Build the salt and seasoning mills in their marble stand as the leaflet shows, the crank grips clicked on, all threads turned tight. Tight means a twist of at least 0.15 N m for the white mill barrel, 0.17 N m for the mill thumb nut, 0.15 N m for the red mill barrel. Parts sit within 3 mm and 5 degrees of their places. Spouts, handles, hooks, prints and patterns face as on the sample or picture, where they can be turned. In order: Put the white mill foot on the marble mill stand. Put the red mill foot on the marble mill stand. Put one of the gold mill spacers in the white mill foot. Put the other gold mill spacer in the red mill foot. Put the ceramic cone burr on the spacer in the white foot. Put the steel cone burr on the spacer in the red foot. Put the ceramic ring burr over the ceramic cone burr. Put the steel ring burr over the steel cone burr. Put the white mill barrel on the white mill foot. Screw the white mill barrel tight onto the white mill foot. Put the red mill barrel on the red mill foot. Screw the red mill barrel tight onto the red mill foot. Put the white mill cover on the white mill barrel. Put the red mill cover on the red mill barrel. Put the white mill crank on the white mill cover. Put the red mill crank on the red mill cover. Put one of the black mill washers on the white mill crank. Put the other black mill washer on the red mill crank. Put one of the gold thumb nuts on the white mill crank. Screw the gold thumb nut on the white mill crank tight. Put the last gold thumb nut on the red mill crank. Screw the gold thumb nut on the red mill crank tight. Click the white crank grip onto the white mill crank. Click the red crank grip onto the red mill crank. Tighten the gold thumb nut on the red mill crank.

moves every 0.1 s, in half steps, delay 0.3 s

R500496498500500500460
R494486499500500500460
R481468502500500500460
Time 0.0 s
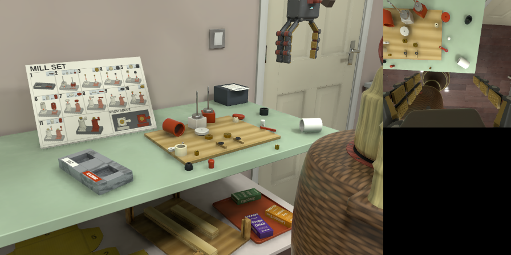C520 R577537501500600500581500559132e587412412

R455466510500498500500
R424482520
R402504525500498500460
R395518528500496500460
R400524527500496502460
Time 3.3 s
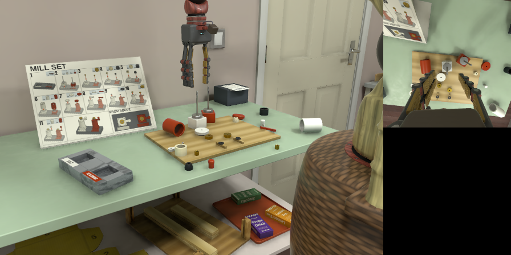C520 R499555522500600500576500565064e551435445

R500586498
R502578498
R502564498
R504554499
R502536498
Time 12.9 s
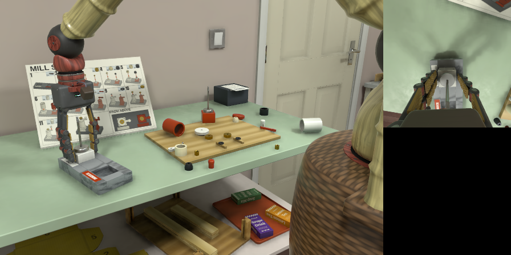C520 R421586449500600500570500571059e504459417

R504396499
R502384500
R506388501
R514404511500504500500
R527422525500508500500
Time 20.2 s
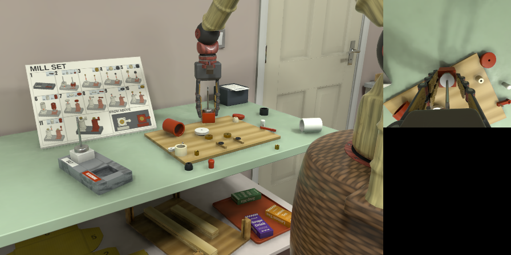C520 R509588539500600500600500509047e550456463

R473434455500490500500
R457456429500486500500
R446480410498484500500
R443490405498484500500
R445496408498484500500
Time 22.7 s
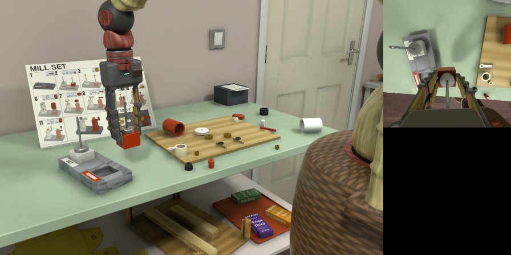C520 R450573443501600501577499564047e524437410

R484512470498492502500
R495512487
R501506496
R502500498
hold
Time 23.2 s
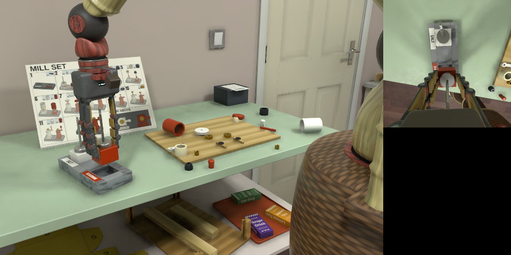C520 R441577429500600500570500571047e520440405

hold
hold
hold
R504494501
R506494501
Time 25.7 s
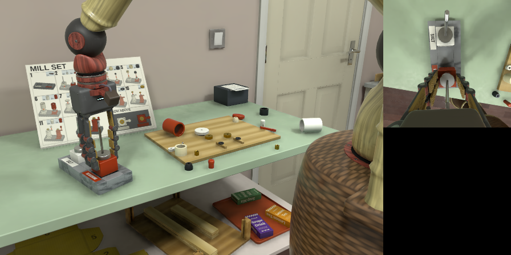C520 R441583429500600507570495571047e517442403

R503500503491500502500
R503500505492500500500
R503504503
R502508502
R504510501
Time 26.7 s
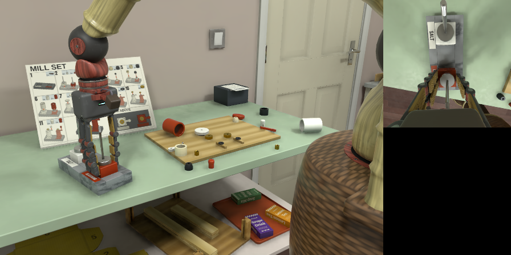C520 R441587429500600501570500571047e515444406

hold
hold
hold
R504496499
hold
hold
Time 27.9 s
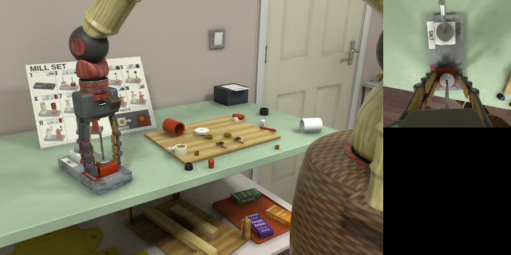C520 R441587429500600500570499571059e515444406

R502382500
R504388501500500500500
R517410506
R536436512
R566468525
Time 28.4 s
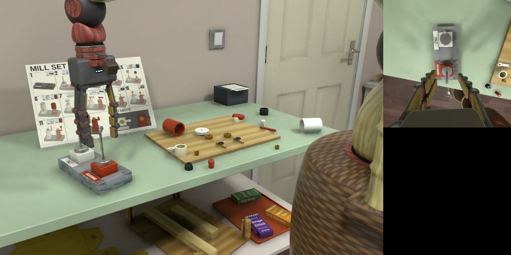C520 R441562429500600501570500571059e526432403

R589492534
R602514539
R601520541
R600526539
R600526539
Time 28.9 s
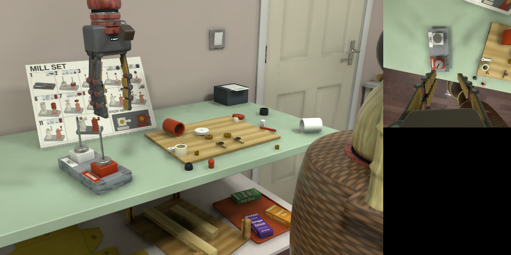C520 R458553436499600500570500572059e540424404

R600528539
R600526539
R600526539
R600526539
R602526539500498498500
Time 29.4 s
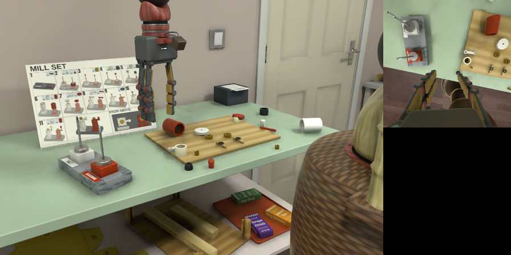C520 R483561446499600500570500572059e551421407

R601526541e523496524
R600528541e523500526
R600528541e523502526
R600528539e525506524
R602524539e525506526
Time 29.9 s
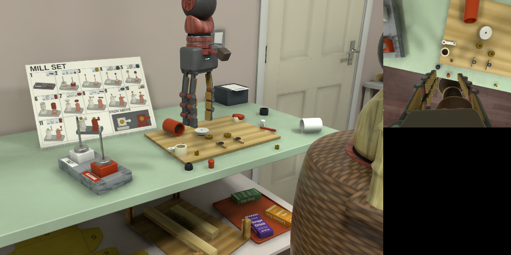C520 R508568457499600500569501572059e560419411

R603526542e526508532
R605528542e525510536
R605530542e526512539
R605530542e528516541
R600528541e527516543
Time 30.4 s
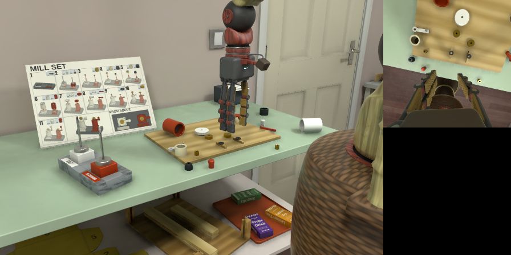C520 R531575466499600500569501572059e567420418

R590526537e525518543
R568528527e518518541
R545528518500498498500
R523522509
R509514504
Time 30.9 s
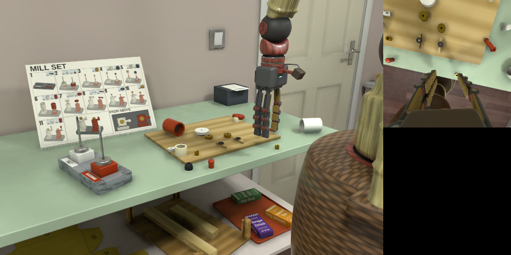C520 R555583477499600500569501572059e575424427

hold
hold
hold
hold
hold
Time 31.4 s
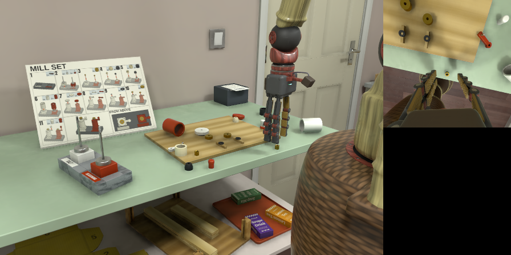C520 R559588478500600500569500573059e575426431

R498498498
hold
hold
hold
R500512498502500500470
R500524498
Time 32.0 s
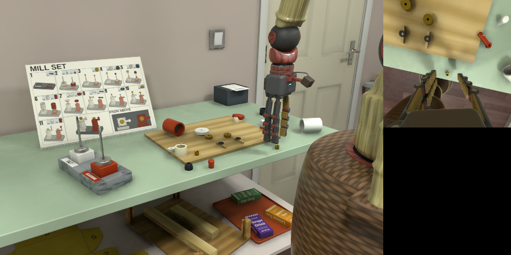C520 R559588478500600500569500573059e575426431

R502530498
R502524500
R502518498
R500512498
hold
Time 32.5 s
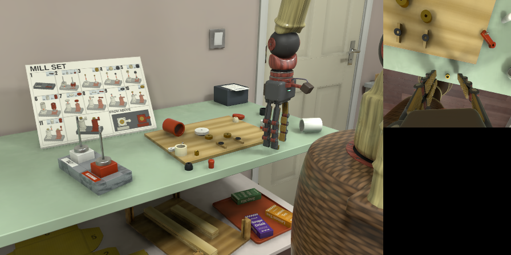C520 R559593478500600500569500573054e574429435

hold
hold
hold
R502498498500502502481
hold
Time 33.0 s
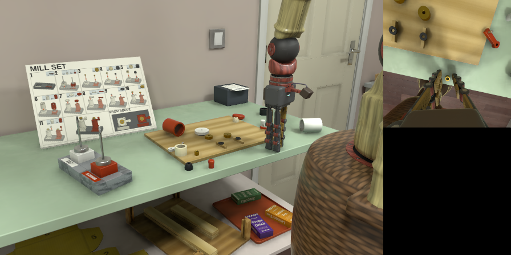C520 R559595478500600501569500573029e573431436

R500498498500500500500
hold
hold
hold
R502496498
hold
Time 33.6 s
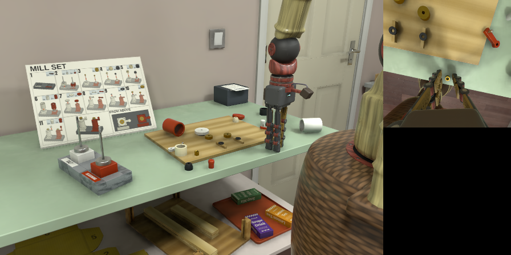C520 R559595478500600500569500572024e573431437

hold
R500498498500500500497
hold
hold
hold
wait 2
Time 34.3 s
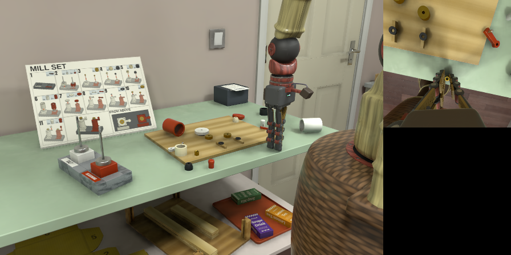C520 R559595478500600500569500572012e573431437

R500470498
R498442498
R488410497
R477396493
R457394490
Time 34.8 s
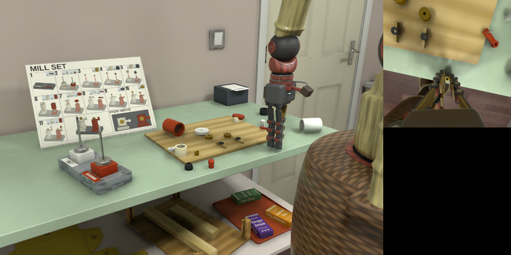C520 R559590478500600500569500572011e574427432

R438406486
R416428483
R402446480
R396466479
R396478479498502502500
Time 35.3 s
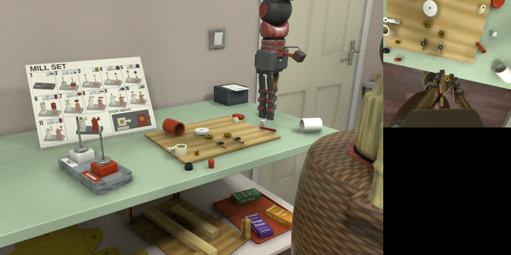C520 R544566475500600501569499572011e575417415

R398484479
R398484479
R399484477
R399484477
R398484479
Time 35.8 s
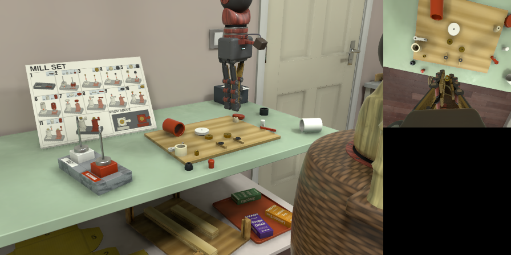C520 R517561470501600500570499572011e566417413

R398484481
R398484479
R398484479
R398484479
R400484480
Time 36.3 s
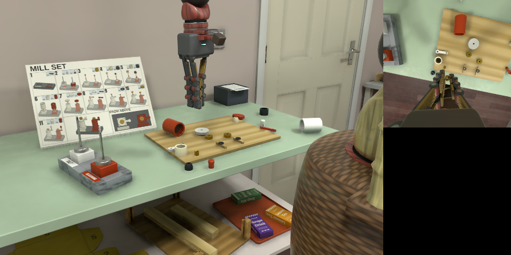C520 R494558465501600500570499572011e555420413

R400484480
R400482480
R398482479
R396482479
R392484478500502502500
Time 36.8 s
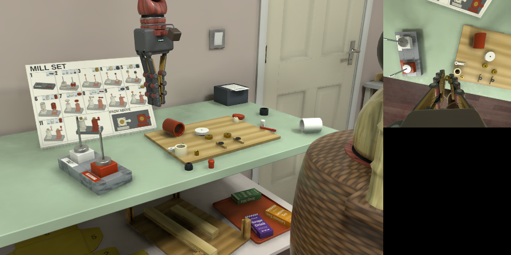C520 R464554459501600500570500572011e541425414

R390482477
R392482478
R397482477
R406488479
R420492484
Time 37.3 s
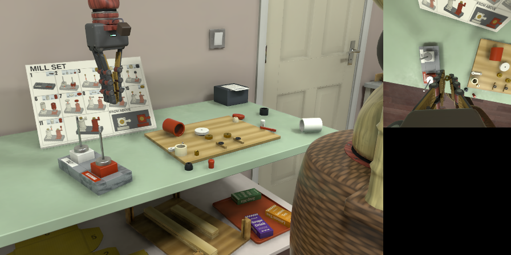C520 R436550453501600500570500571011e525434414

R443502489
R465508492
R487508495
R498504498
hold
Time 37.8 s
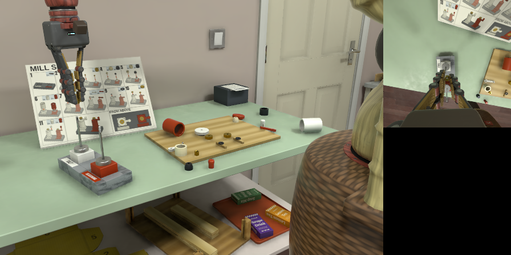C520 R419551450500600500570500571011e513444414

hold
hold
hold
hold
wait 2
R504496499
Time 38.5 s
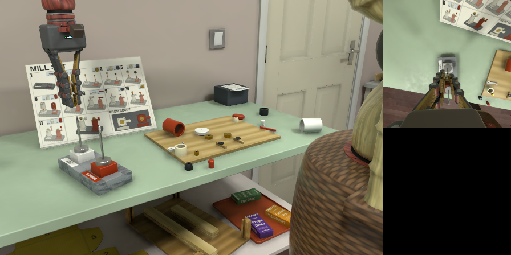C520 R419552450500600500570500571011e512445414

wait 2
R509512498
R513526495
R512530494
R507522497
R504520499
R504526499
R502540498
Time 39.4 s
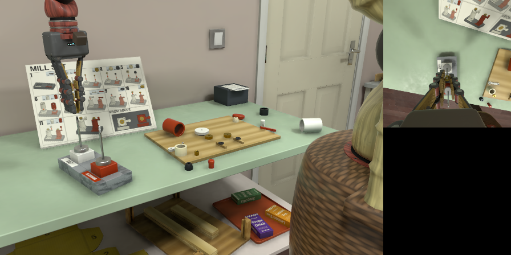C520 R421557449500600500570500571011e512446414

R502554498
R504562499
R504562501
R504550501
R504536499
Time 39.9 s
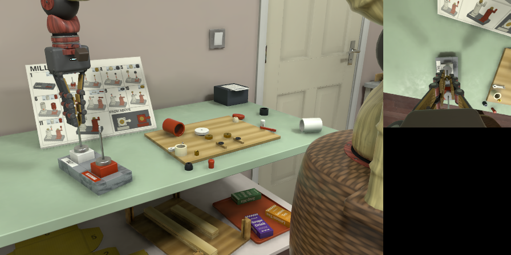C520 R421568449500600500570500571011e509451415

R504522499
R504516499
hold
hold
hold
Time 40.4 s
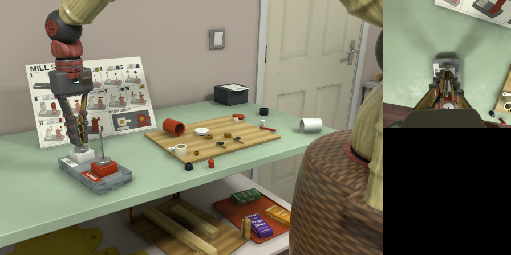C520 R421579449500600500570500571011e506455416

R502498498500500500513
hold
hold
hold
hold
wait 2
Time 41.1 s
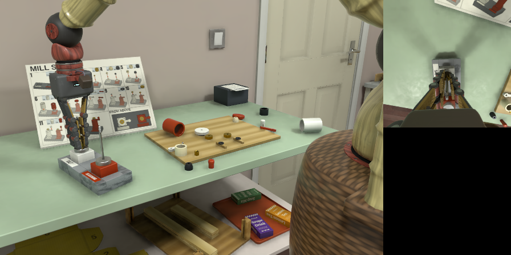C520 R421580449500600500570500571015e506456416

hold
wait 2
R502470500500500500505
R502442500
R502408500
R507396497
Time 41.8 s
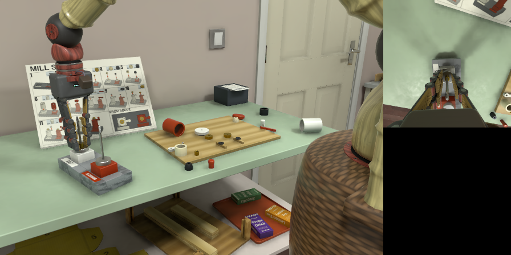C520 R421579449500600500570500571025e506455416

R506394499
R510408500500496500500
R530440505500490500500
R553470510500486500500
R579500514500482500500
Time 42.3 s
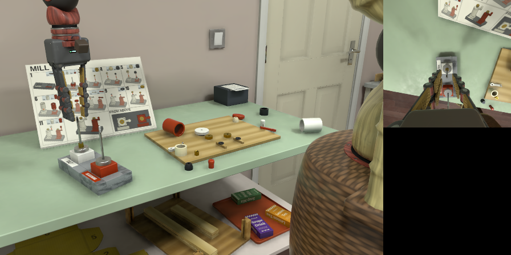C520 R422556449499600500570500572030e513445414

R593516515500478500500
R599530514500476500500
R597534516500476498500
R597536516500476498500
R595538515500476498500
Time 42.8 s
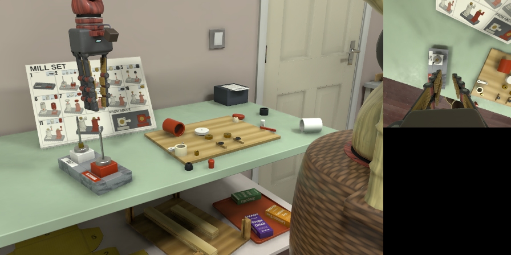C520 R442557453499600500555501584030e525435414

R597538514500478500500
R597538516500478500500
R597536516500476500500
R597538516500476498500
R599538516500476498500
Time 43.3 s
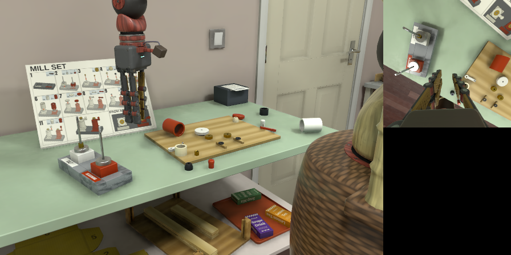C520 R464566457499600500539501592030e536430416

R601540516500474498500
R597540514500476498500
R585536513500478498500
R564534508500482500500
R544532506500486500500
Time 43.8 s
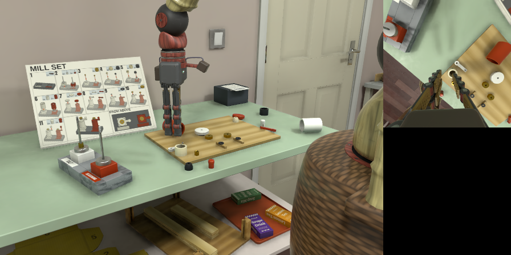C520 R488577461499600500517501598030e544429419

R524524503
R510514502500496498500
hold
hold
hold
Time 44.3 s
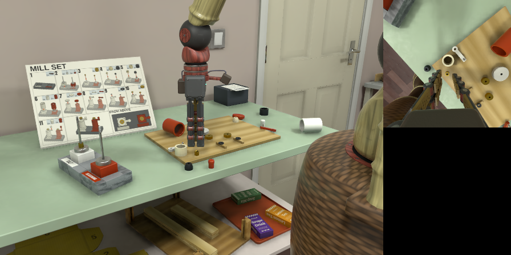C520 R498585463500600499507501600030e546431422

hold
R502510498
R502524498502500500500
R504530499
R502524500
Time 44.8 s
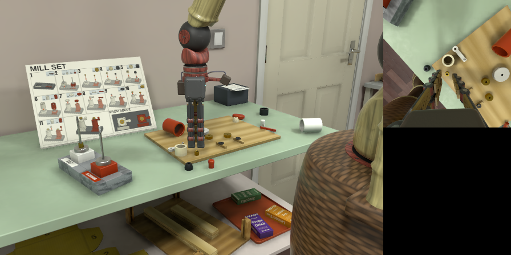C520 R498586463500600499507501600030e545431423

R502518498
R502512498
hold
hold
hold
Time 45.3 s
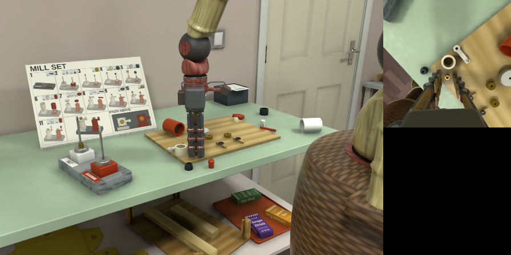C520 R498592463500600500506500600030e542435425

R502496500500500502480
hold
R504498501500500500500
R504498499
hold
hold
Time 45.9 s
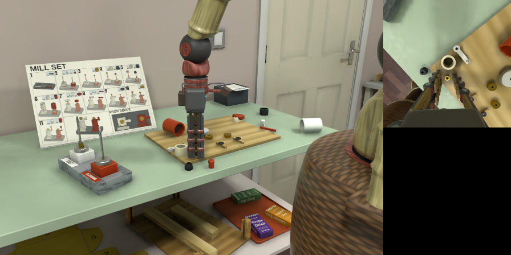C520 R498593463500600500507500600029e542435425

hold
R502496500500500500497
hold
hold
hold
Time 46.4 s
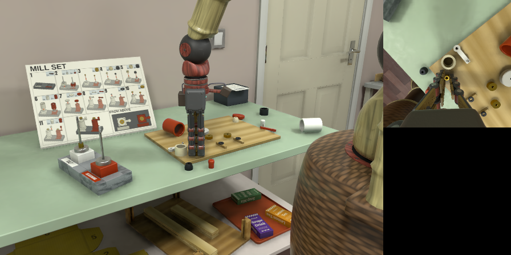C520 R498593463500600500506500600010e542435425

R502472498
R501442496
R491410494
R483398486
R467400480
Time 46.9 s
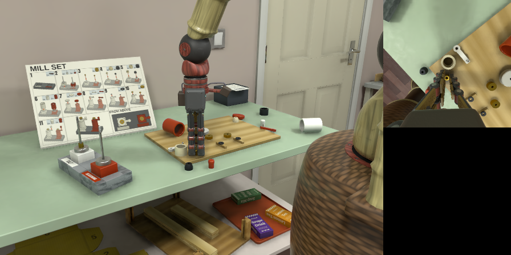C520 R498590463500600500506500600010e544432423

R457410474
R444428467498502500500
R435442461
R430456458
R426464457
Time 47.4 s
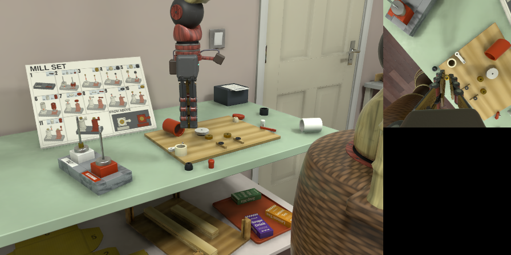C520 R490567458500600501507499600010e550423412

R426470455
R424472454
R425474452
R422472454
R421472451500502502500
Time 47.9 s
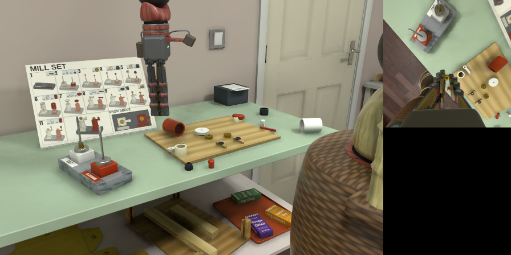C520 R471557447500600500507500600010e544423407

R417472451
R423476452
R433482458
R452492469
R469502481
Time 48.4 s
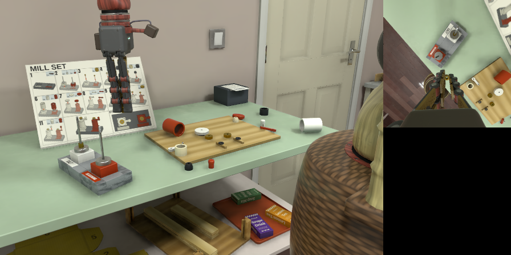C520 R450551434500600500508500600010e534426403

R488508491
R497504497
hold
hold
R504498499
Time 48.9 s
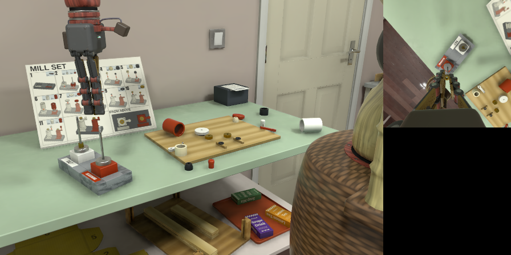C520 R440551429500600500508500600010e529429402

hold
hold
hold
hold
hold
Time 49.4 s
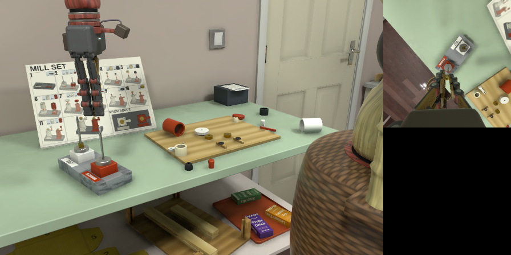C520 R440552428500600500508500600010e529429402

hold
R506512501
R509526506
R511532505
R505522503
R504518499
R502522498
R502540498
R502556500
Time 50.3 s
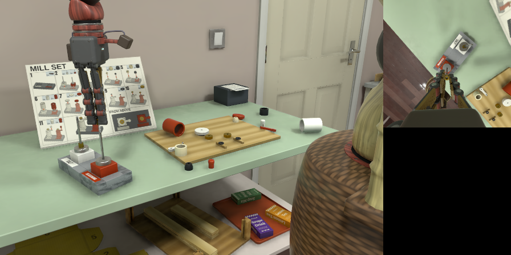C520 R441558429500600500508500600010e527432403

R504566501
R502560500
R502548498
R504536499
R504524499
